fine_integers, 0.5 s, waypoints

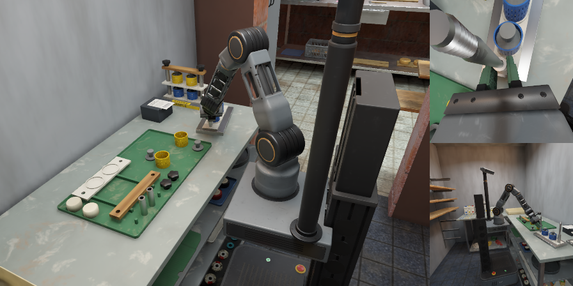R 423 -346 898, 31 -66 -68, -91 -42 0, 21. Base. Camera -45 834 1575, 30 -78 -55, -94 -34 -2
42272,-34587,89805,21470,-13671,9305,2123,0,0,0

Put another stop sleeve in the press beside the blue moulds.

42290,-34568,88747,21400,-13753,9267,3622,7,3,0
